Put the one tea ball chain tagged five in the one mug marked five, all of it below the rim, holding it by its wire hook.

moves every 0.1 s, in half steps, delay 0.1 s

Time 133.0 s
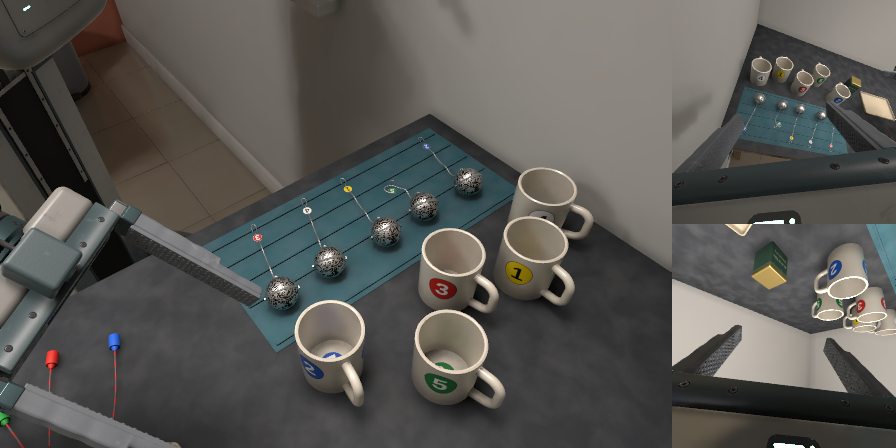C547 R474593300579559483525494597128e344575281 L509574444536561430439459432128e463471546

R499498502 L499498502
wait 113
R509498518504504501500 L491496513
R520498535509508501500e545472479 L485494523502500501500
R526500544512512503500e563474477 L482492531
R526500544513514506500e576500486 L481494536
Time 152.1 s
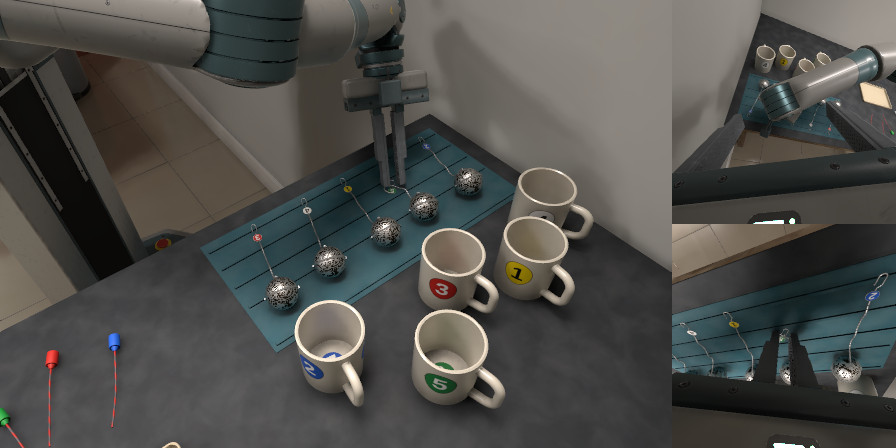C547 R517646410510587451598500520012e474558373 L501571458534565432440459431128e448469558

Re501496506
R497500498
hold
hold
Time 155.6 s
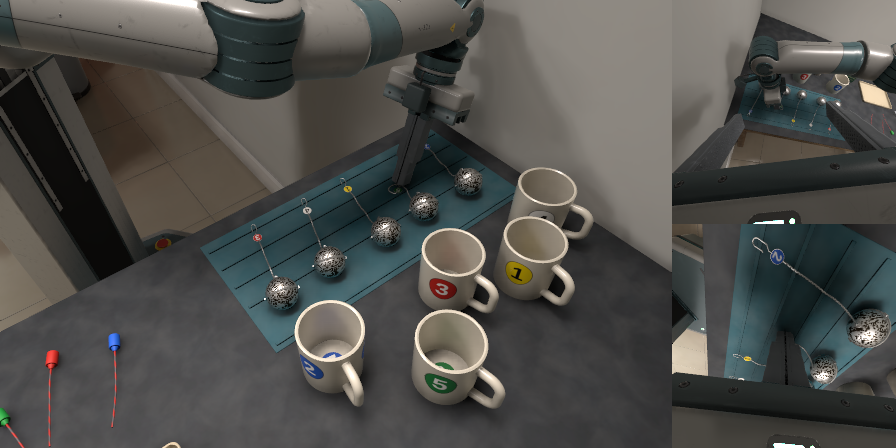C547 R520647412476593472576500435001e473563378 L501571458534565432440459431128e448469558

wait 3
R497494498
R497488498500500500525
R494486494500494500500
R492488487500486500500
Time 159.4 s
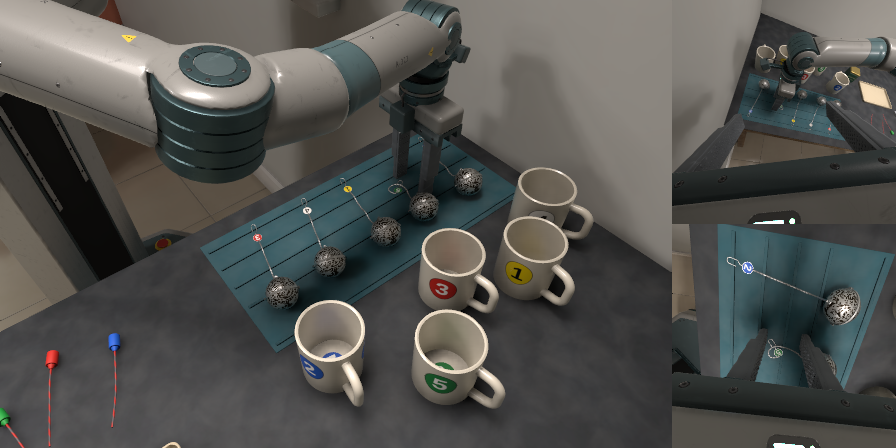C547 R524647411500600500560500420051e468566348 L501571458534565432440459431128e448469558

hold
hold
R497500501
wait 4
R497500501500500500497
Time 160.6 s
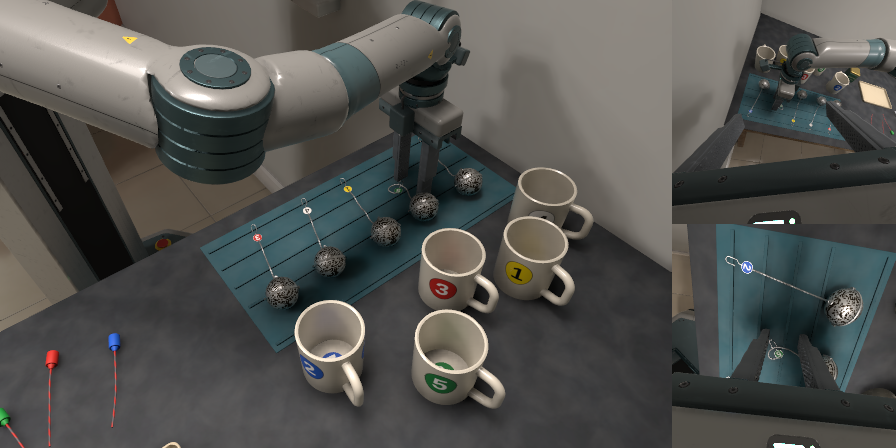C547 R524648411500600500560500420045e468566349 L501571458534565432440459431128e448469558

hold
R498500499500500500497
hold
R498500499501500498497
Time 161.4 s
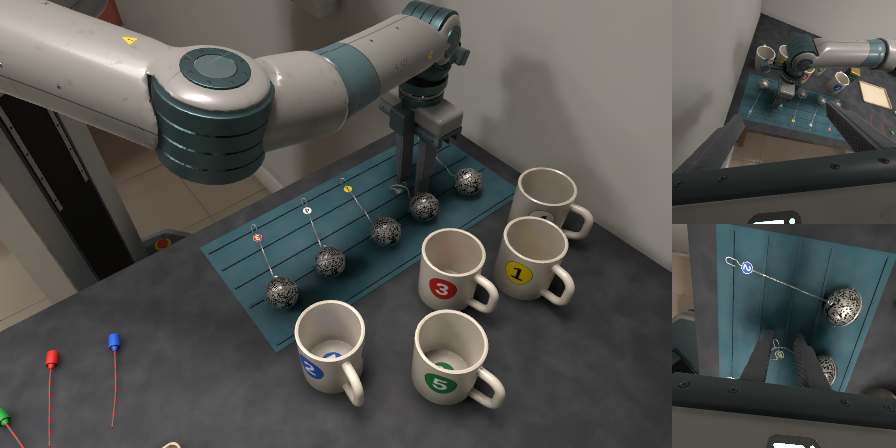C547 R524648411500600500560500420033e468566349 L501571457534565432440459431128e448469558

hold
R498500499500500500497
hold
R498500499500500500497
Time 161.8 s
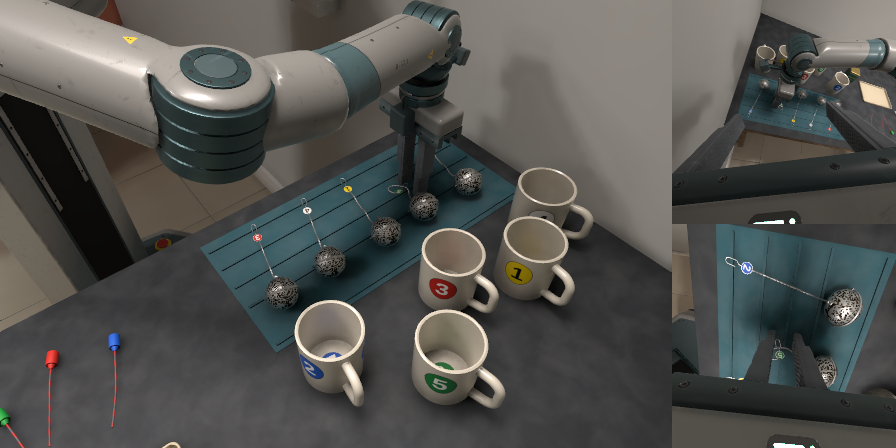C547 R524648411500600500560500420027e468566349 L501571458534565432440459431128e448469558

hold
R498500499500500500497
hold
R498500499500500500497
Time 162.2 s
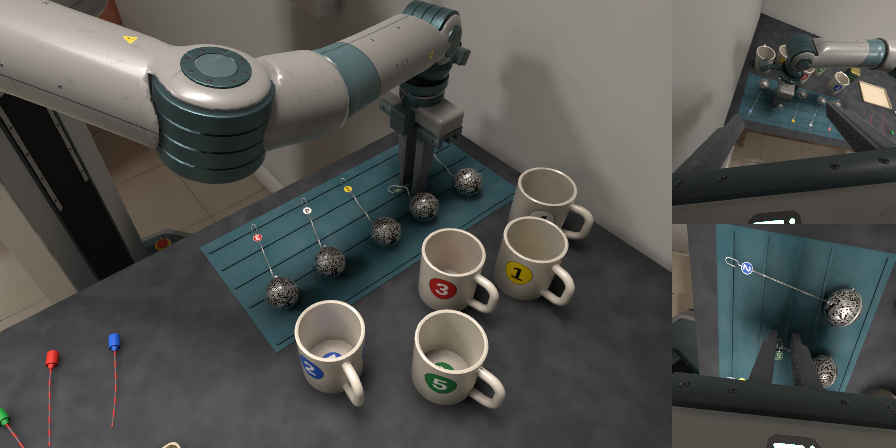C547 R525648411500600500560500420020e468566349 L501571458534565432440459431128e448469558

hold
R497500498500500500497
hold
R497500498500500500497
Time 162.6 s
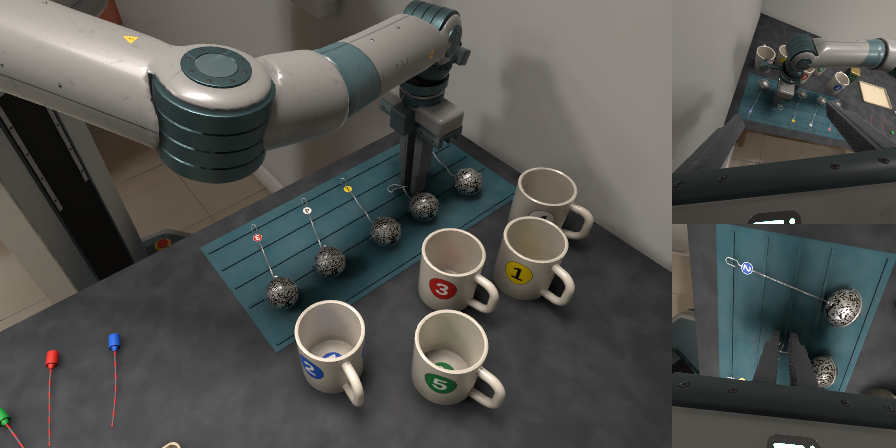C547 R525648411500600500560500420014e468566349 L501571458534565432440459431128e448469558

hold
R498500499500500500497
hold
R497500501500500500497
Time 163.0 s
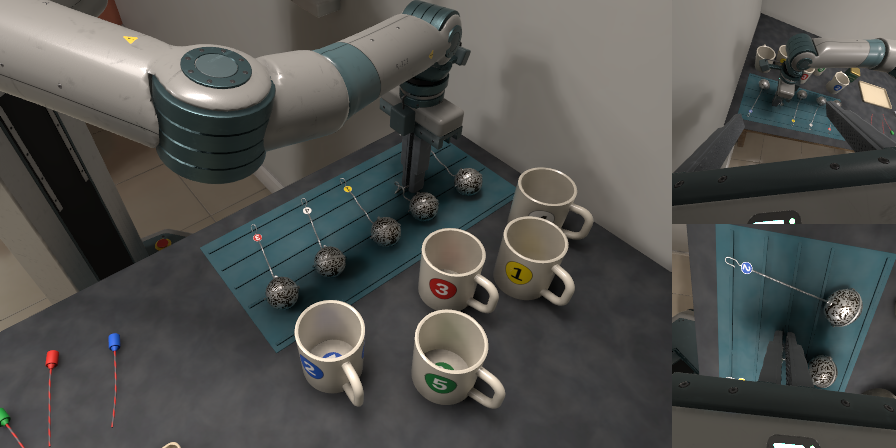C547 R525648411500600500560500420007e468566349 L501571457534565432440459431128e448469558

hold
hold
R496500499
hold
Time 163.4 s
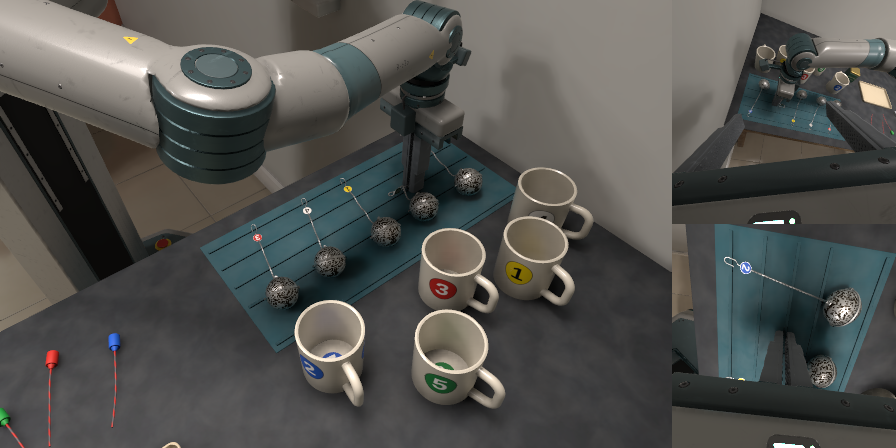C547 R525648410500600500560500420005e468566349 L501571457534565432440459431128e448469558

R496500499500500500509
hold
hold
hold
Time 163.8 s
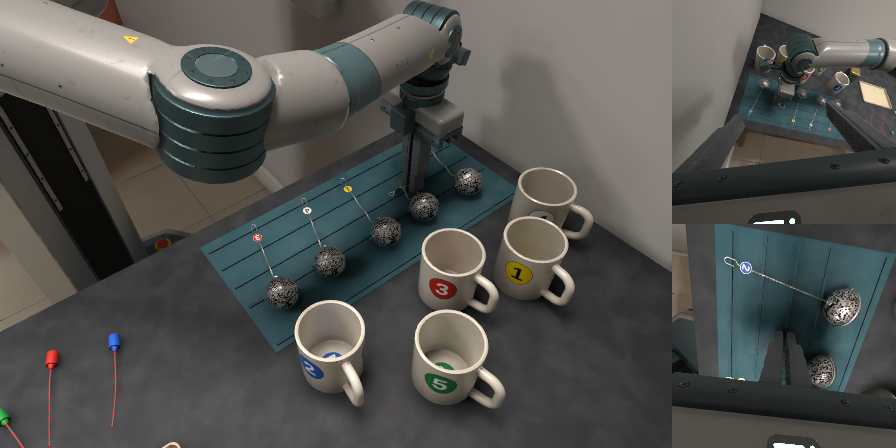C547 R525648411500600500560500420005e468566349 L501571458534565432440459431128e448469558

hold
R497500501
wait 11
R496500499500500500509
hold
hold
hold
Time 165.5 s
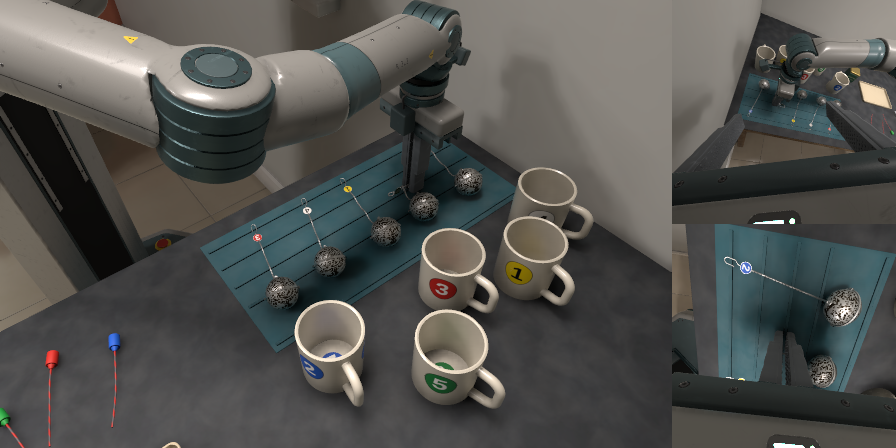C547 R525648411500600499560499420005e468566349 L501571458534565432440459431128e448469558

hold
hold
R497496501
R496492502
R496490502
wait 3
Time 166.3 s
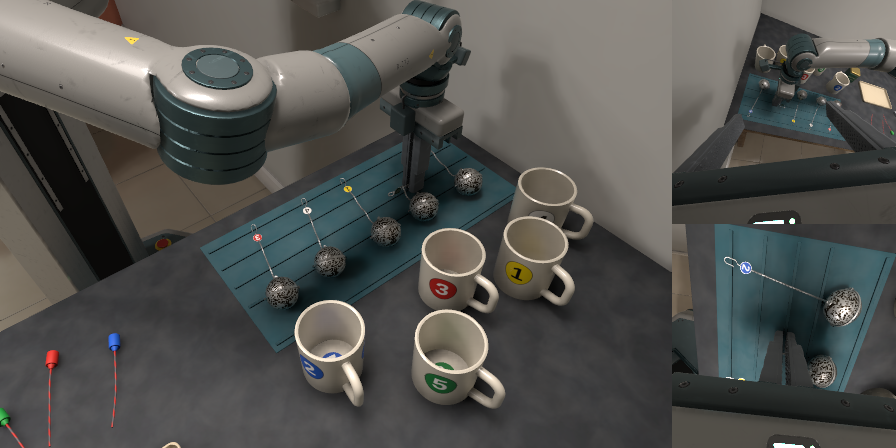C547 R525648411500600499560500420006e468566349 L501571457534565432440459431128e448469558

hold
hold
hold
R494490501502500501509
hold
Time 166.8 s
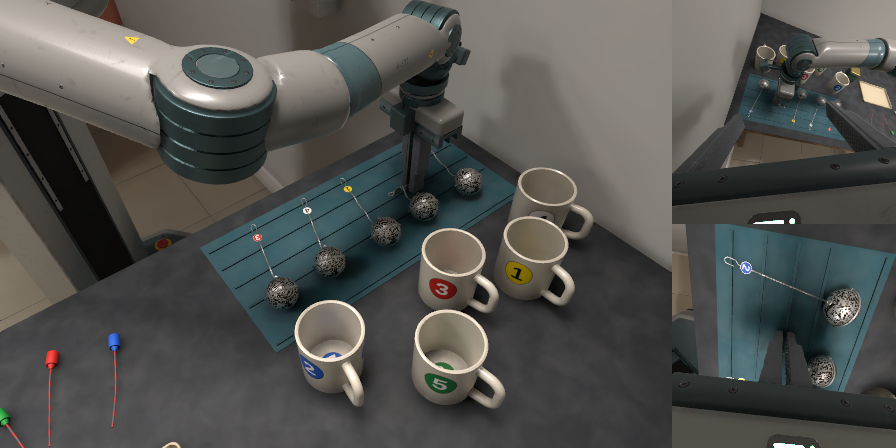C547 R525648411500600499560499420006e468566349 L501571457534565432440459431128e448469558

hold
R496490502
hold
hold
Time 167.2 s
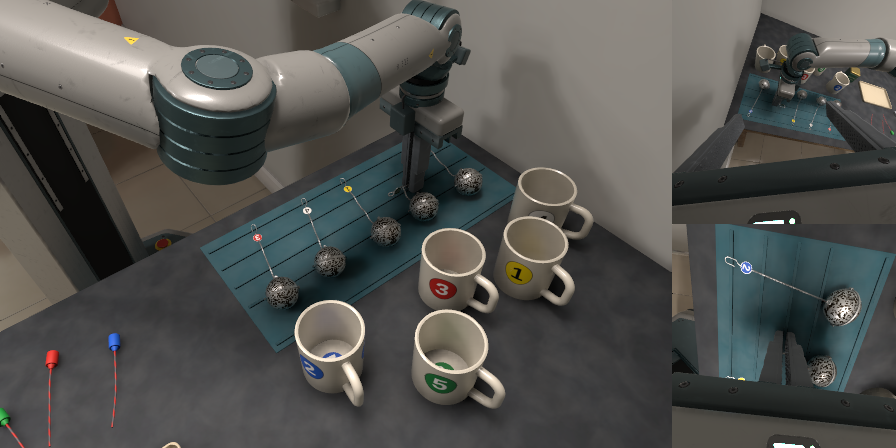C547 R525648410500600500560500420006e468566349 L501571457534565432440459431128e448469558

hold
hold
R493492500
R489492498
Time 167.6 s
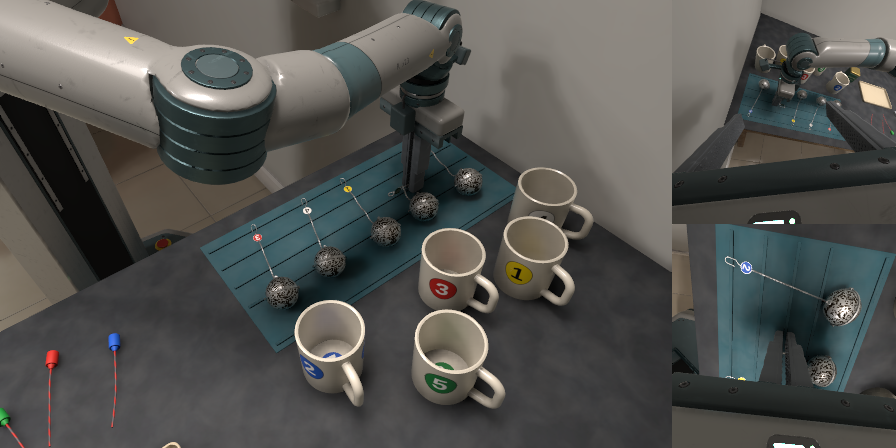C547 R525648410500600500560500420006e468566349 L501571457534565432440459431128e448469558

R488492497
hold
hold
hold
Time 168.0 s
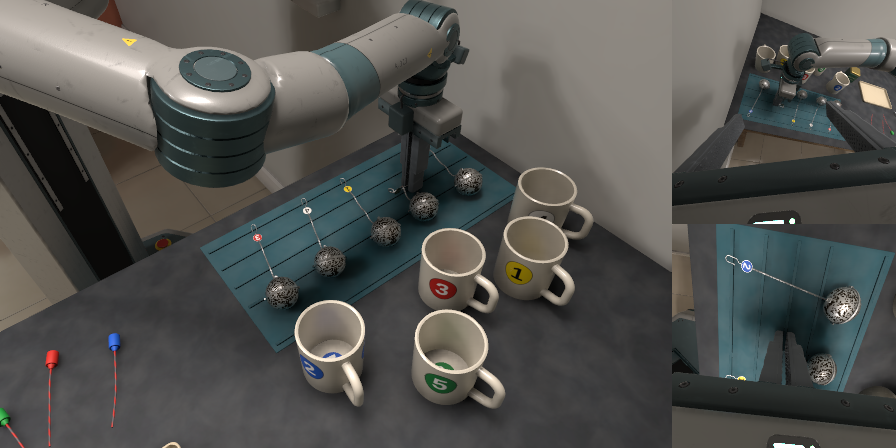C547 R524647410500600500560500420005e467566347 L501571458534565432440459431128e448469558

R497496498500500500497
hold
hold
hold
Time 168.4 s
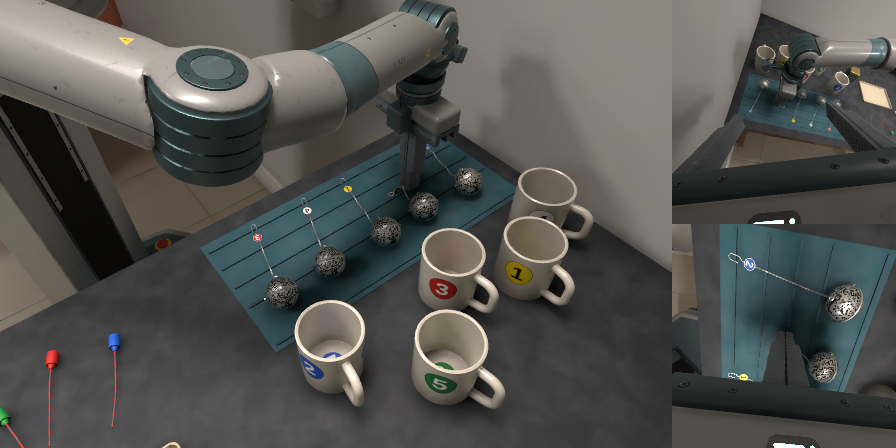C547 R523647410500600500560500420000e467566347 L501571457534565432440459431128e448469558

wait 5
R500498500
hold
hold
hold
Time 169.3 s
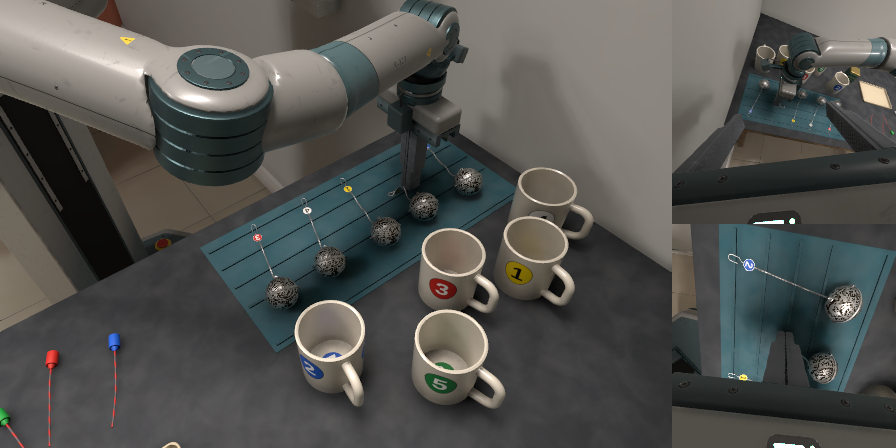C547 R524647410500600500560500420000e467566348 L501571458534565432440459431128e448469558

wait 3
R498490496
R499480494501500498500
R503458485501500491500
R509436475501500484500
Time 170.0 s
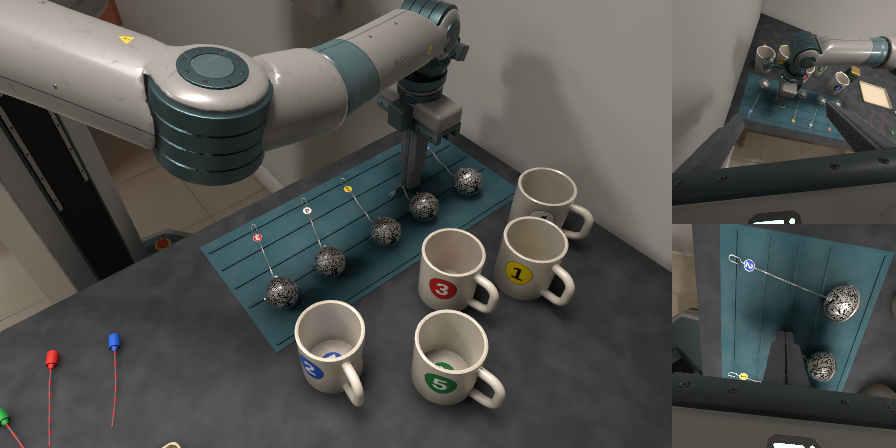C547 R524644410501600500560500420000e467564346 L501571458534565432440459431128e448469558

R517416461502500475500e485452435
R523406448503500466500
R525402440503500459500
R524402439504500455500
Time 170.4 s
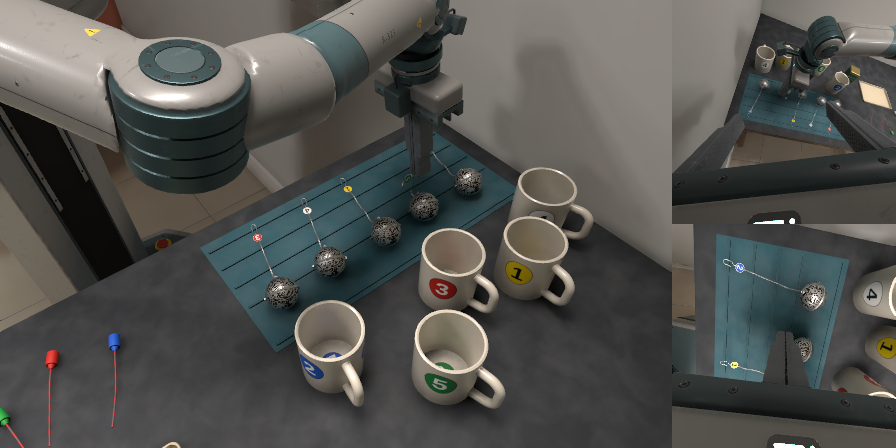C547 R527631402518598501560490420000e464557334 L501571457534565432440459431128e448469558

R522410445505500453500
R516420453505500456500
R512434467504500462500
R506446480504500469500
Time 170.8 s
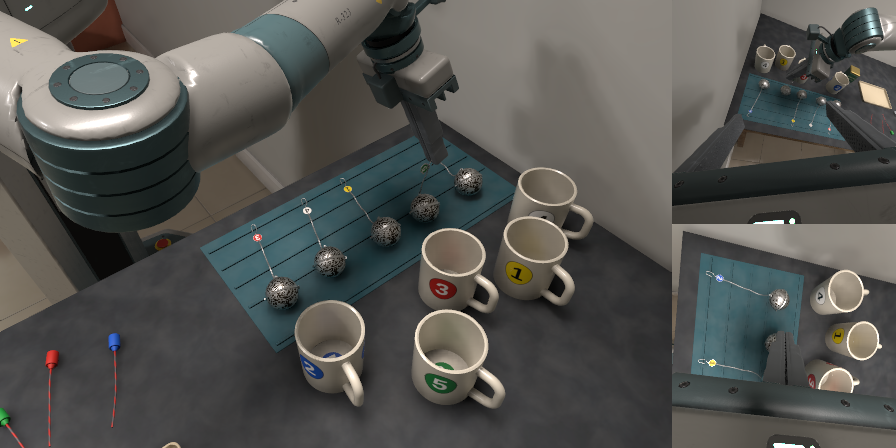C547 R531617394542591504555478420000e457552320 L501571457534565432440459431128e448469558

R502460489502500479500
R499468494e493486488
R498472499e499480494
R498472499
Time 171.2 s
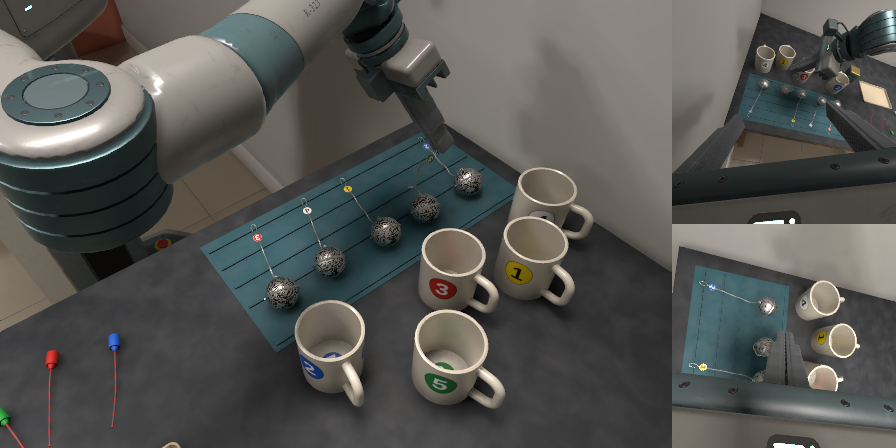C547 R531612393550587504553473420000e455550317 L501571457534565432440459431128e448469558

R498470499
R497470498
R497478498
hold
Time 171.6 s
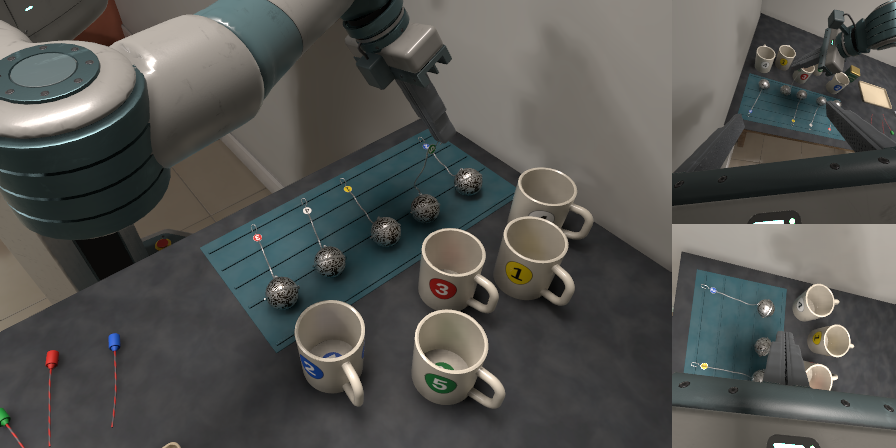C547 R531607393550587504553473420000e455548317 L501571457534565432440459431128e448469558

hold
hold
hold
hold
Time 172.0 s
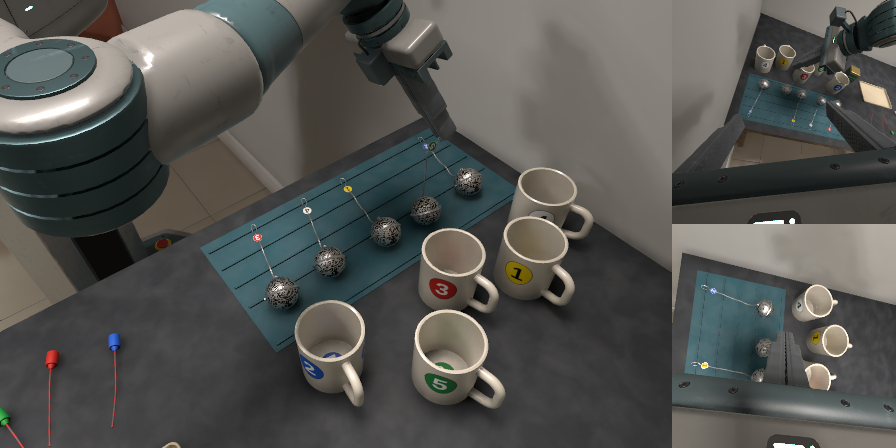C547 R531607393550587504553473420000e455547317 L501571457534565432440459431128e448469558

hold
hold
hold
hold
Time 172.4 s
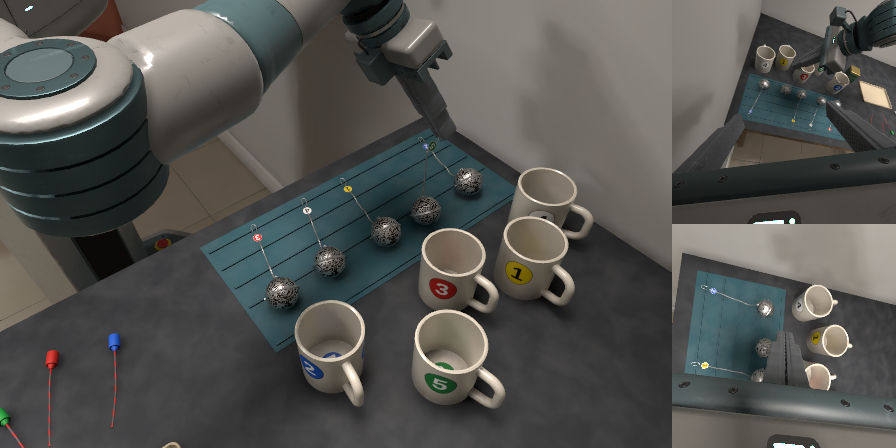C547 R531607393550587504553473420000e455547317 L501571457534565432440459431128e448469558

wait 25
R501490506
R505482511
R507476514
R507474512
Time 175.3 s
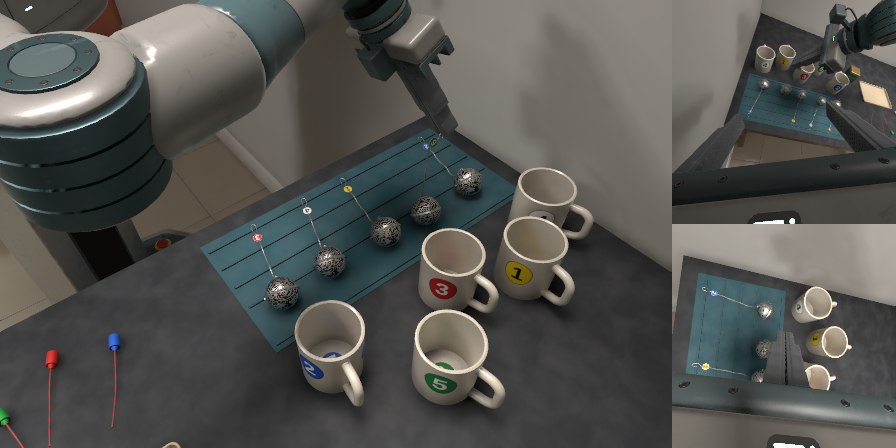C547 R532605394550587504553473420000e456546318 L501571457534565432440459431128e448469558

R504468505
R499460497
R498436484498500499500
R496412473
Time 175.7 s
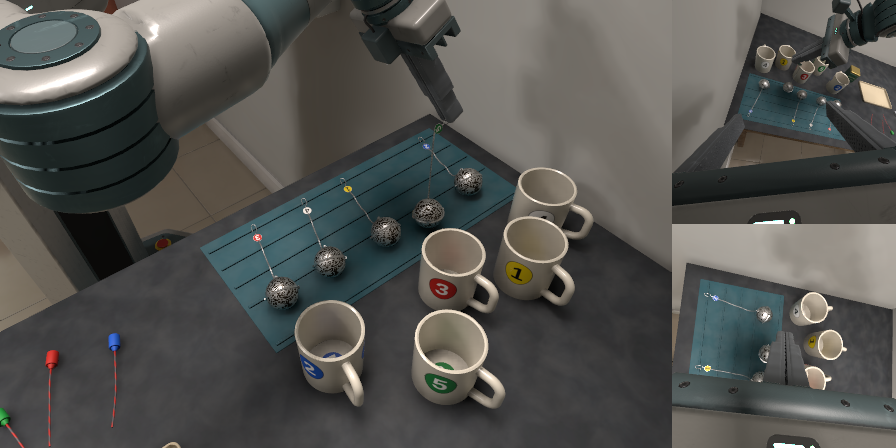C547 R533599395550587504553473420000e457543319 L501571457534565432440459431128e448469558

R498394456496500499500
R496392440494502501500e477430473
R498408420493502500500
R497432402492502502500
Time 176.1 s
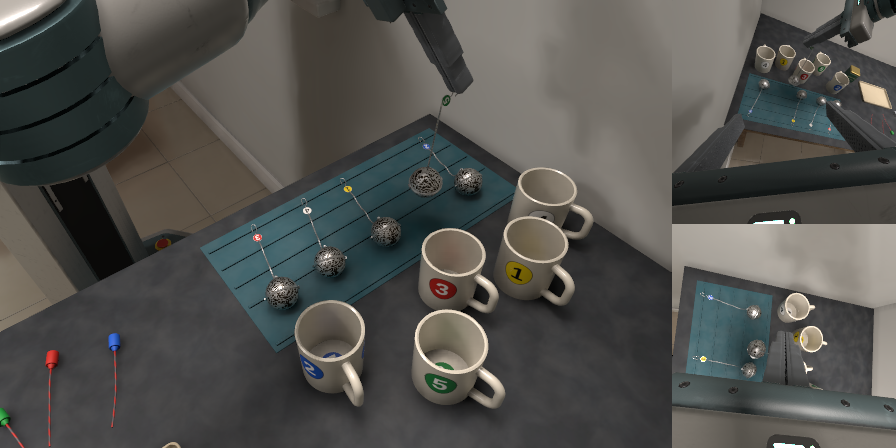C547 R533583386550587501553471420000e453532314 L501571458534565432440459431128e448469558

R497462385490502501500
R497482371487504501500
R495494362487504501500
R495498360487504501500
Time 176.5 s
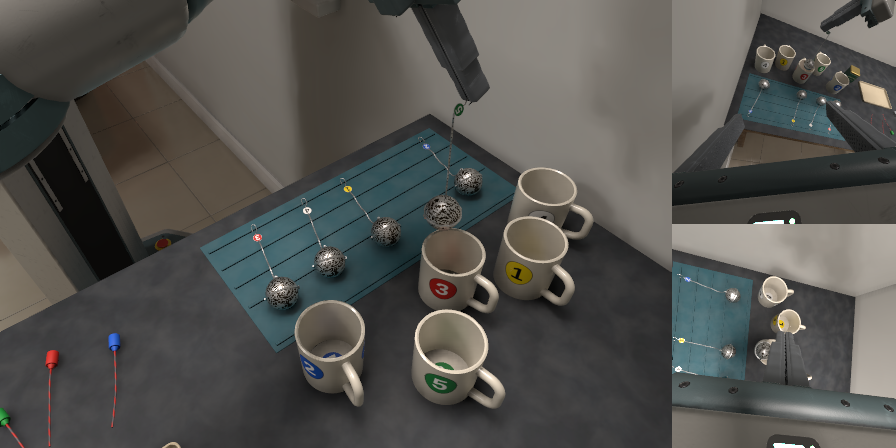C547 R533578367549587495552466421000e445530305 L501571457534565432440459431128e448469558

R496500361487504501500e444500446
R496502368487504501500e449498454
R497502381487504501500
R497500395490504501500
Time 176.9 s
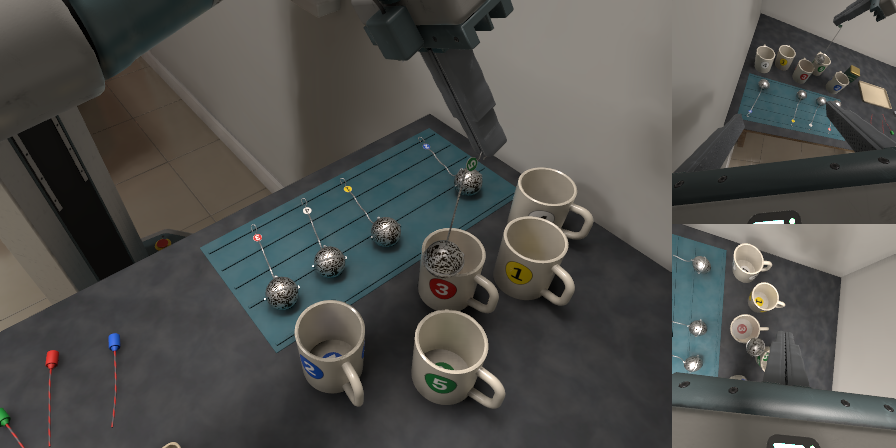C547 R533579345549587489551462423000e437530297 L501571457534565432440459431128e448469558

R497498414491502499500
R498498431493502500500
R497498450
R498498467
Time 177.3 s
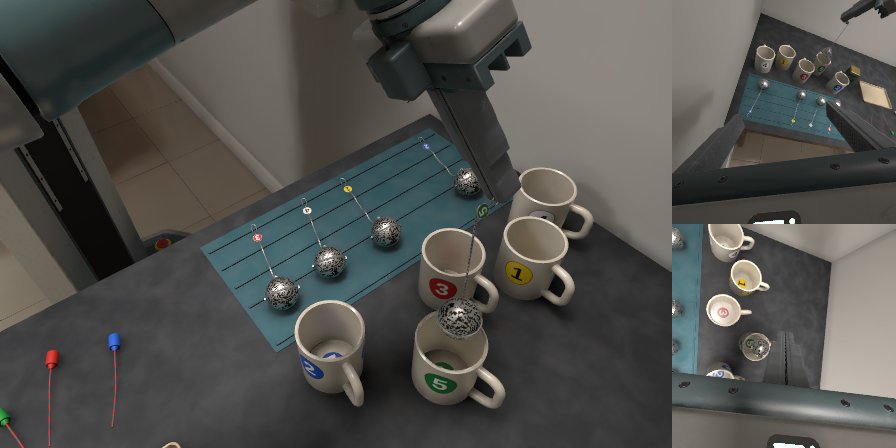C547 R533579333548586485550459424000e432530294 L501571457534565432440459431128e448469558

hold
hold
R498498496498500499500
hold
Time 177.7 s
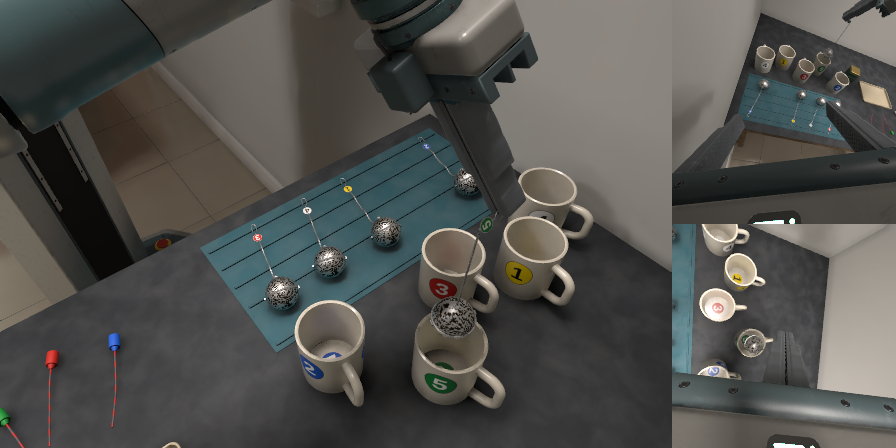C547 R533579331548586484550458424000e431531293 L501571457534565432440459431128e448469558

hold
R497498501
hold
hold
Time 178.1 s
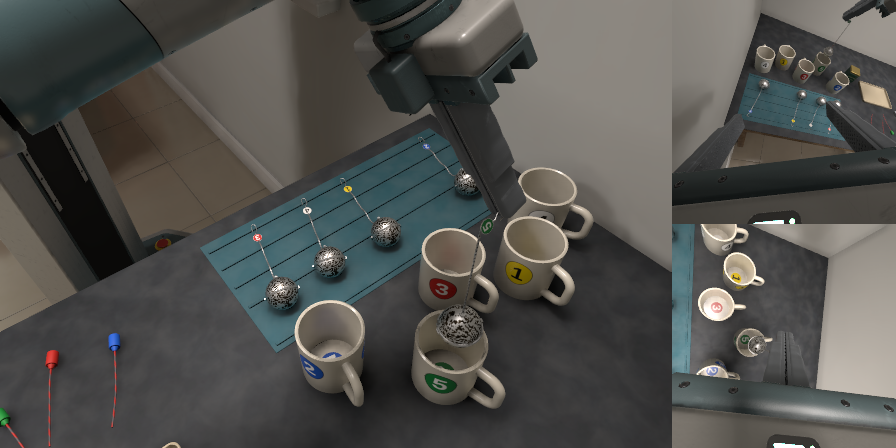C547 R533579330548586484550458424000e431531293 L501571457534565432440459431128e448469558

R498498503
hold
hold
hold
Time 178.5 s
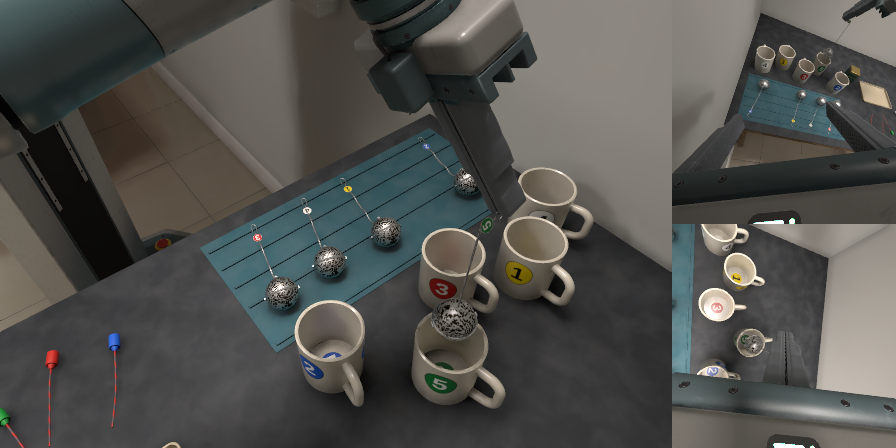C547 R533579331548586484550458424000e431531293 L501571457534565432440459431128e448469558

hold
hold
hold
hold
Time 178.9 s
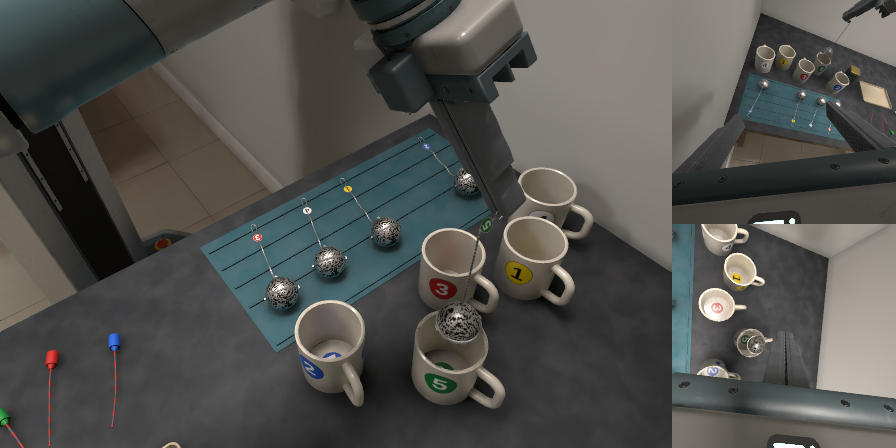C547 R533579331548586484550458424000e431531293 L501571457534565432440459431128e448469558

hold
R497508501
R496522502
R494548501
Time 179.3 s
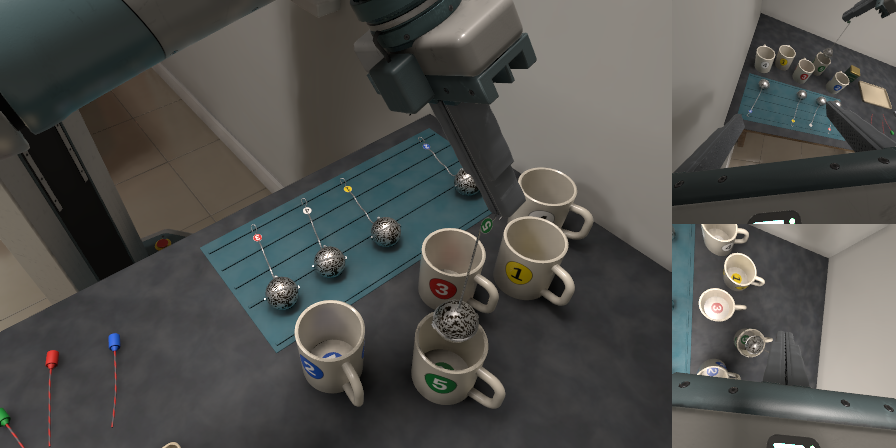C547 R533580331548586484550458424000e431531293 L501571457534565432440459431128e448469558

R496572499e501534498
R497596501501500506500e506542502
R497614501504500512500e513546509 Le504502498
R494626498507500522500e522548514
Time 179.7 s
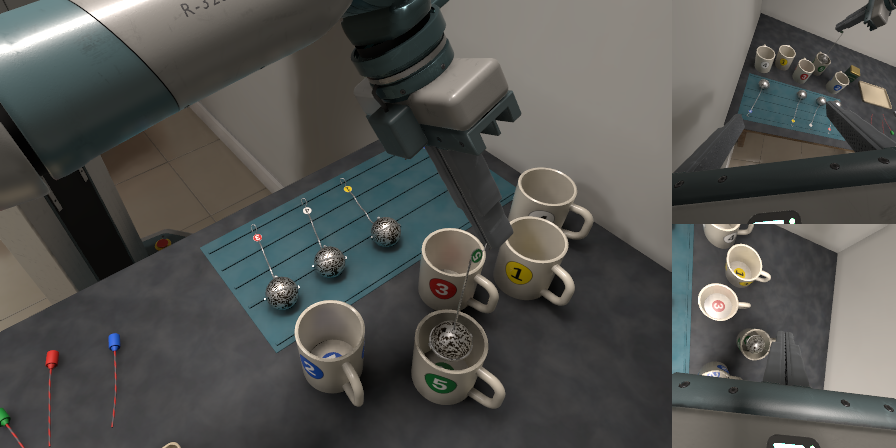C547 R533594331546587484551460424000e432537293 L501571457534565432440459431128e449468558

R490632493510500528500 Le500506500
R483632489512500532500
R478630486511500534500
R473624482511500534500
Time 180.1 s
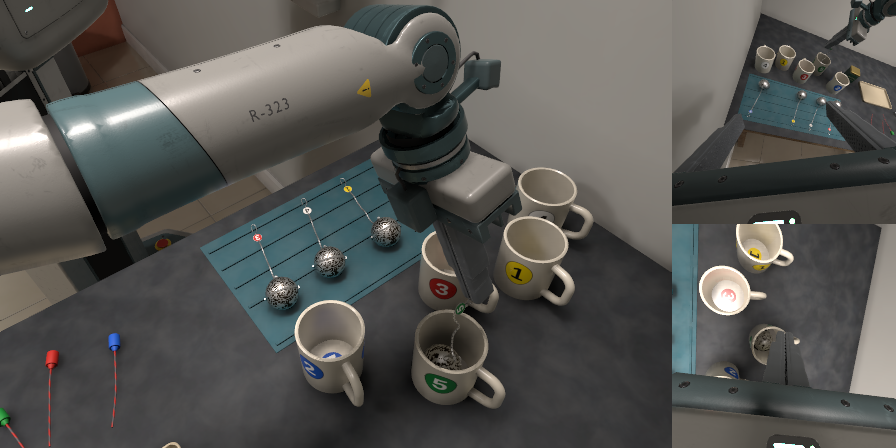C547 R531616329530595490556473422000e436545296 L501571457534565432440459431128e448469558

R475610483511500531500
R480584487509500523500
R486558493506500513500
R492530497
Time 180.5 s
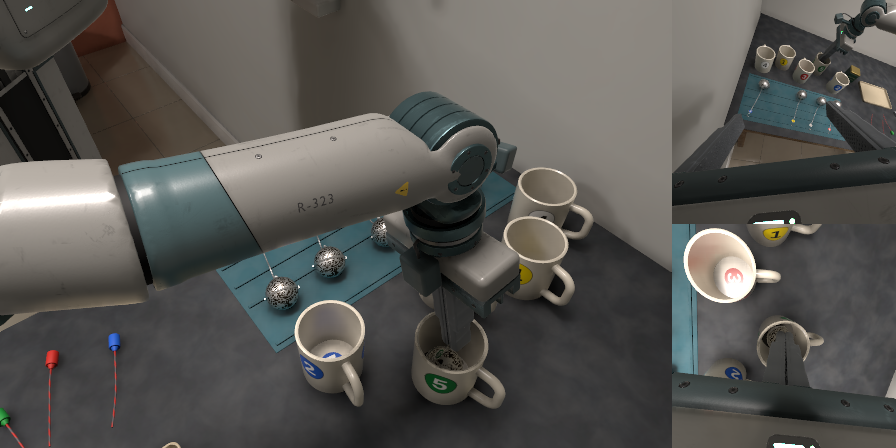C547 R528632327516599495560486421000e438552299 L501571457534565432440459431128e448469558

hold
hold
hold
hold
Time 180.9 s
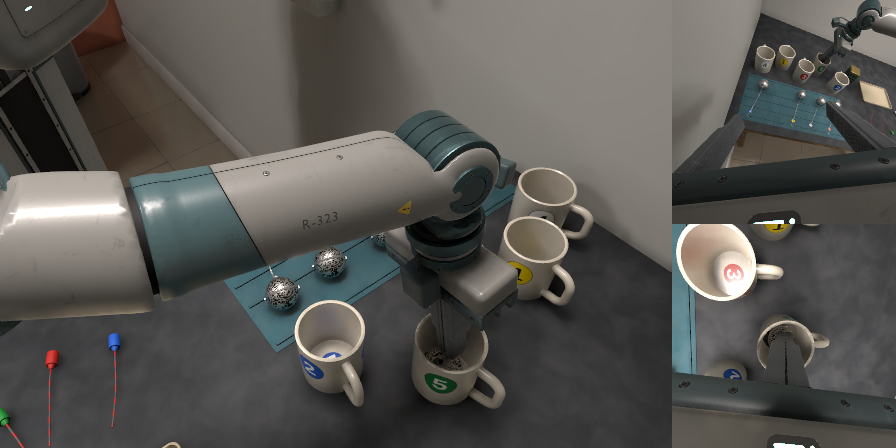C547 R528633327516599495560487421000e439553300 L501571457534565432440459431128e448469558

hold
R497498501
hold
hold
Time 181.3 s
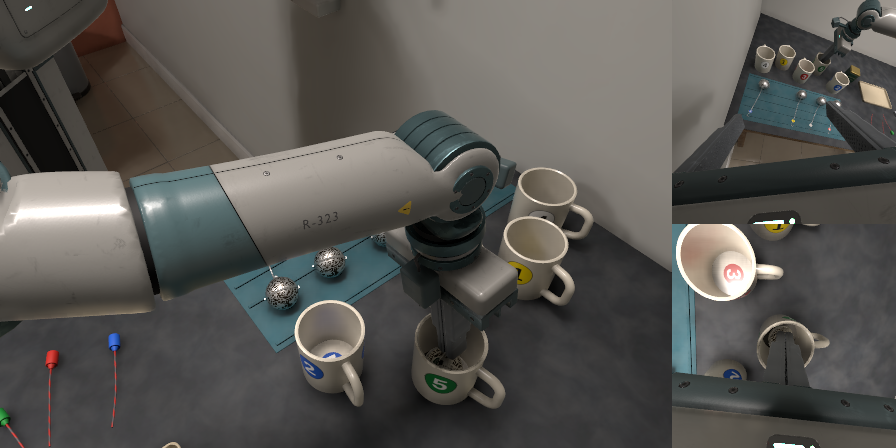C547 R528633327516599495560487421000e439553300 L501571457534565432440459431128e448469558

R497498501500500500516
hold
hold
hold
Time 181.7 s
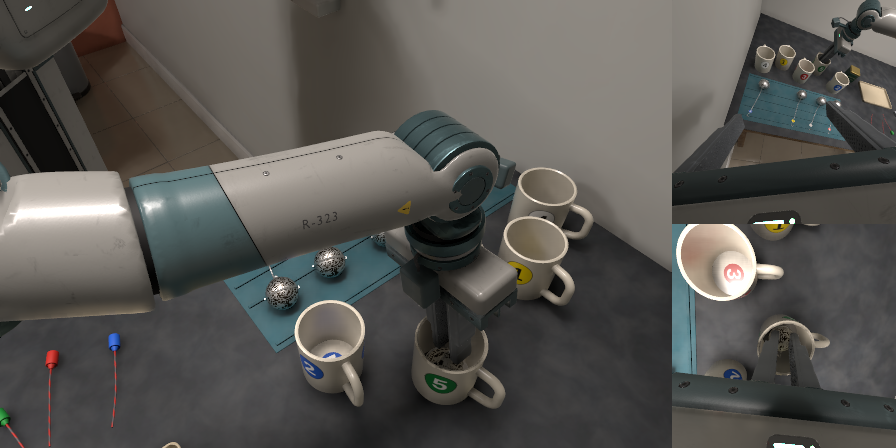C547 R528633327515599495560487421016e439553300 L501571457534565432440459431128e448469558

hold
R498486499
R497468501
R494440501498500496500
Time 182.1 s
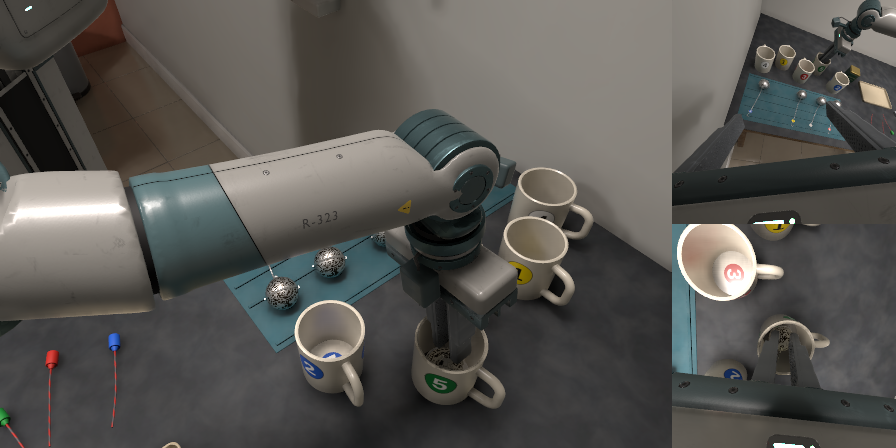C547 R528632327515599495560487421016e438552299 L501571457534565432440459431128e448469558

R491416503495500489524
R478398507493500478500
R463392512489500469535e439456450
R451396516488500461500e428458445
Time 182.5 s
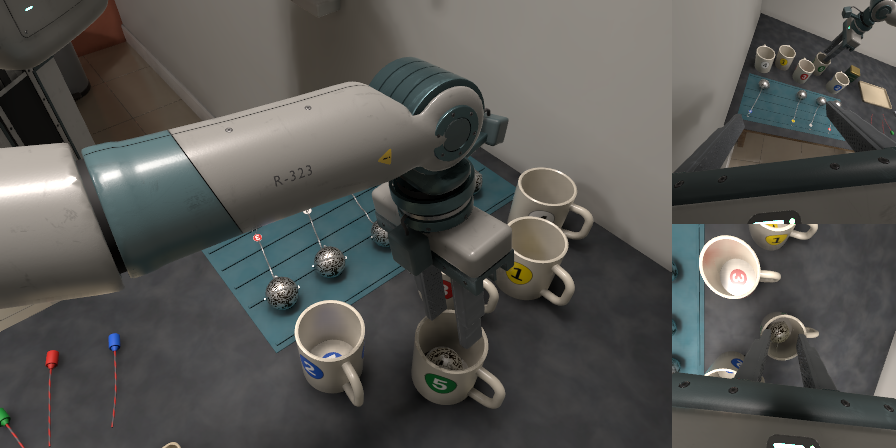C547 R525617328525596491558478421060e433546294 L501571457534565432440459431128e448469558

R445410518487500458500 Le507502497
R447430518488500463500
R458446516493500471500
R472468513495500482500
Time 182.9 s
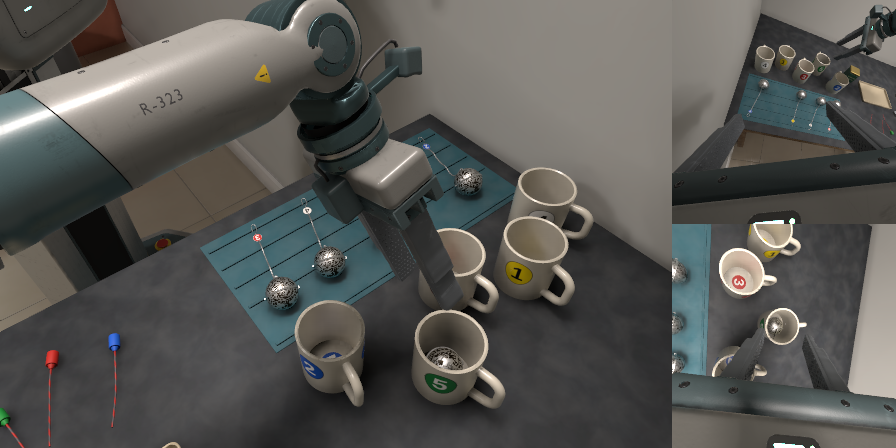C547 R517605330545588485551461424060e421541286 L501570457534565432440459431128e448469558

hold
hold
hold
hold
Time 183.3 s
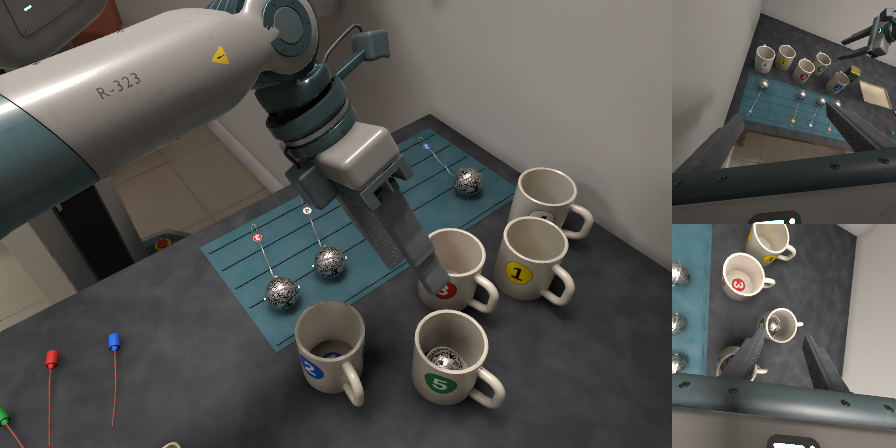C547 R516603331548586484549458424060e420541285 L501571457534565432440459431128e448469558

hold
hold
hold
hold
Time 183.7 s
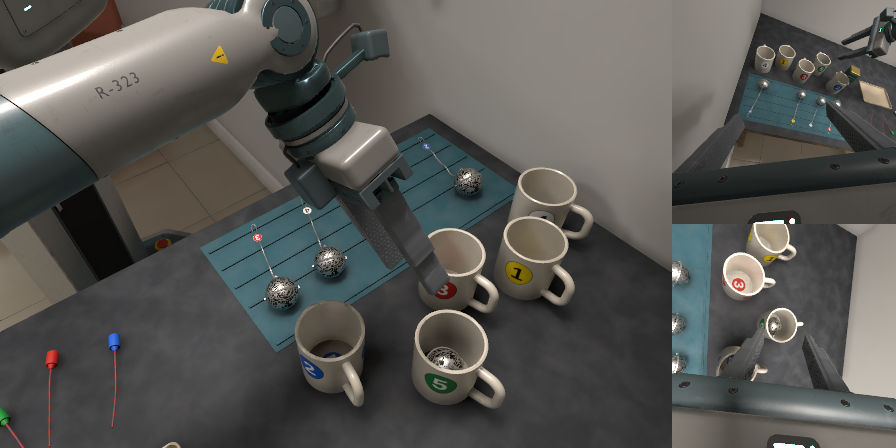C547 R515603331548586484549458424060e420541285 L501571457534565432440459431128e448469558

R497498501
hold
hold
hold
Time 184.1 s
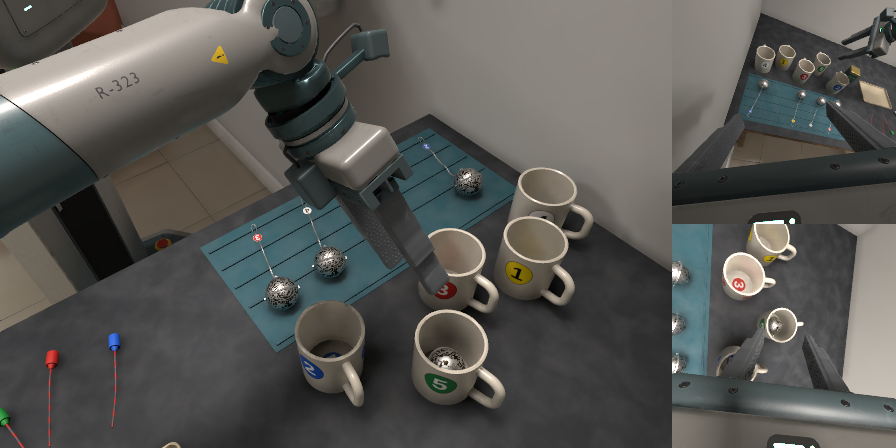C547 R515603331548586484549458424060e420541285 L501571457534565432440459431128e448469558

hold
hold
hold
hold
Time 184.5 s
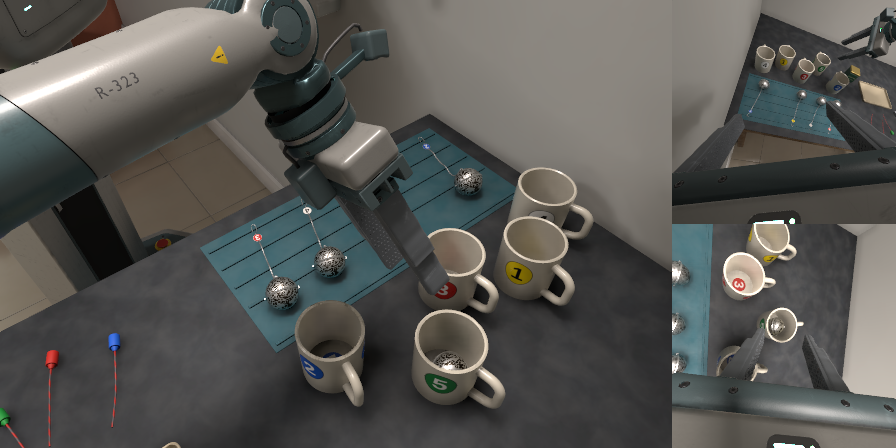C547 R515603331548586484549458424060e420541285 L501571457534565432440459431128e448469558

hold
hold
hold
hold
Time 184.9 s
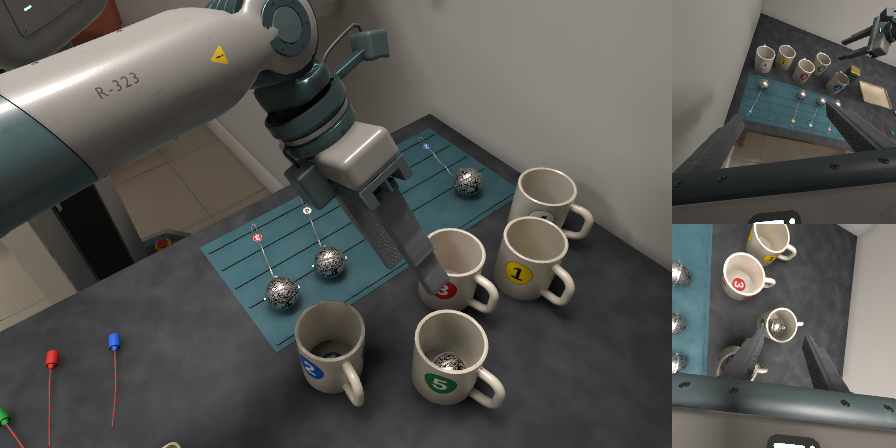C547 R515603331548586484549458424060e420541285 L501571457534565432440459431128e448469558

hold
hold
